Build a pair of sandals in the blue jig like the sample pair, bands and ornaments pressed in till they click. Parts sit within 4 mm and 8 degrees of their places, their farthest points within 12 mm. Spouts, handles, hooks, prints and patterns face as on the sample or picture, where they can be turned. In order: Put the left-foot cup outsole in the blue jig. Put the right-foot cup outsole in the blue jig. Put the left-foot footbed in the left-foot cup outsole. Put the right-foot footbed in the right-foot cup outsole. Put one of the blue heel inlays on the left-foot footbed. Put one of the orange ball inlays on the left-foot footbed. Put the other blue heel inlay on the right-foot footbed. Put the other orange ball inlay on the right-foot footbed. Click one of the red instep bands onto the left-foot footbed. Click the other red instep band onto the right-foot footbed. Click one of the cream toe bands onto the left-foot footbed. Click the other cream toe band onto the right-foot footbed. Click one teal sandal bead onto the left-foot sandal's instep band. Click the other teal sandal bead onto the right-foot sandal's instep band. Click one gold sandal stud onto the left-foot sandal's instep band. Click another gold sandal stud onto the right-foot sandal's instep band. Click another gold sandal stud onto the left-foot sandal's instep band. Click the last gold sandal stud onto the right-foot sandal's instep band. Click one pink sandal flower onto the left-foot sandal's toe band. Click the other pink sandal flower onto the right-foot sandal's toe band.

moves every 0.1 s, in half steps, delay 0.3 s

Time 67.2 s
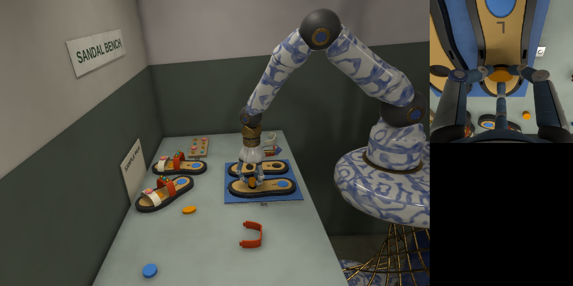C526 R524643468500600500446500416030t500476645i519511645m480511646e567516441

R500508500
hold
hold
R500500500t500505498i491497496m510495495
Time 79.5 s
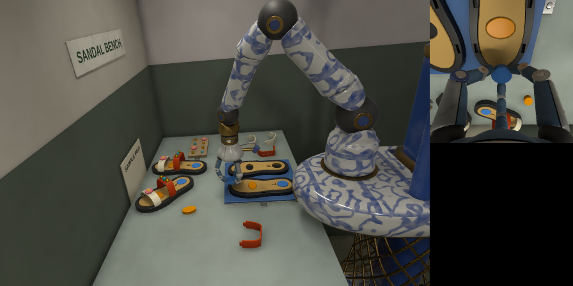C526 R507639471499600499446499416034t500476646i522512646m477513646e542507446

R562504582
R550514568
R535522548
R517516524
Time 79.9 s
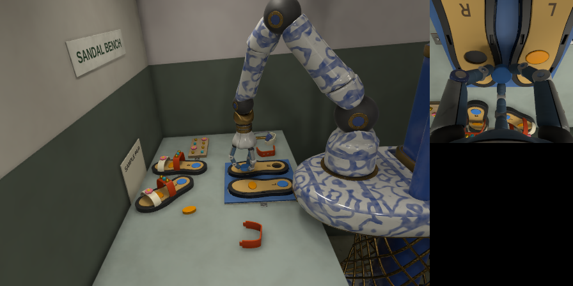C526 R521638490499600499446499416034t500476646i522512646m477513646e547506457

R507506509
hold
hold
B499500500
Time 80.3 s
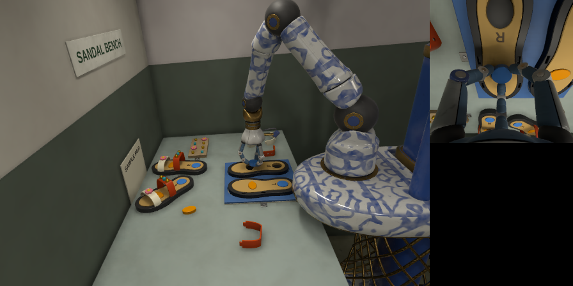C526 R529642501499600499446499416034t500476646i522512646m477513646e549508467

B490500500
B475500500
R504498499500500500500 B461500500
B455500500
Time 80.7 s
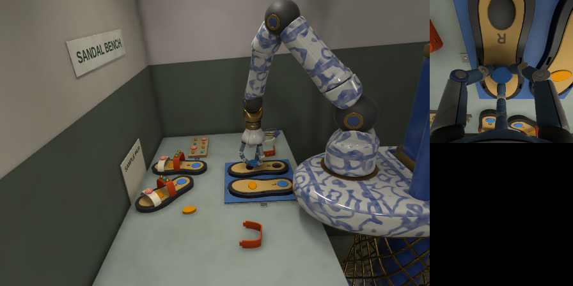C526 R529642502499600500446499416034t500476646i522512646m477513646e549508467

Rt501507497i490494495m506496497 B458500499
B469500499
B485500500
hold
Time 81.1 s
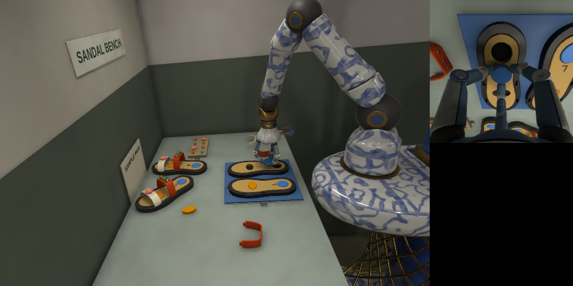C526 R544642501499600500446499416034t500476646i522512646m477513646e563508466

hold
hold
hold
hold
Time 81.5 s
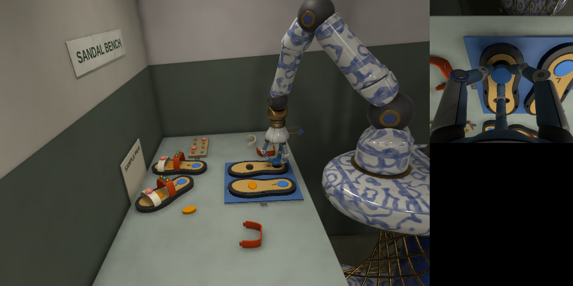C526 R552642501499600500446499416034t500476646i521512646m476513646e572508466

hold
R502508500
R506516499502500502500
R504516499
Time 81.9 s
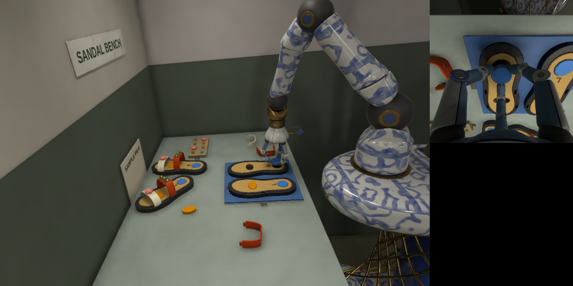C526 R551642501499600500446499416034t500476646i521512646m476513646e571508466

R502512500
R500508500
hold
Rt501508498i490492496m508497498
